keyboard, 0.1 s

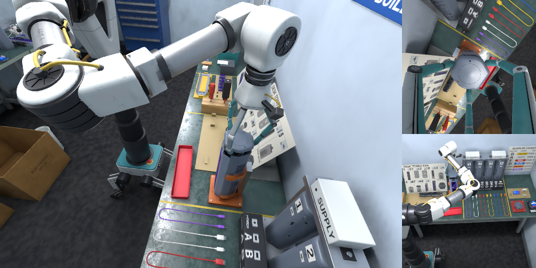R 132 403 349, 0 100 0, -99 0 12, 84, tips 0 -46 199, 43 25 199, -43 25 199. Base. Camera 754, 3 74 68, 100 -4 0

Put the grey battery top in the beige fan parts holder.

> r3 x15
